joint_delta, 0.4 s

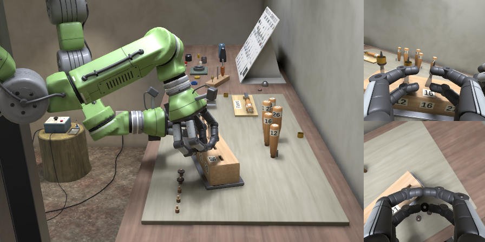R joints -24 -34 58 84 123 114 -80, 456 -121 104, 36 -19 -91, -46 -89 0, 0, tips 18 -9 130, 18 4 130, -18 15 130, -18 -14 131. L joints -62 -23 18 86 65 91 -9, 440 38 116, 97 25 -7, 25 -95 16, 19, tips 18 17 131, 18 -17 131, -18 -17 130, -18 18 131. Torso joints 800. Base. Camera 472 -992 535, -7 92 -38, 100 6 -3

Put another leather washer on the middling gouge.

R425650534361437590484500t500501499i500498499m500497498r500504499 L581368561713735454606505t500503500i500498500m500498500r500502500 B500500500
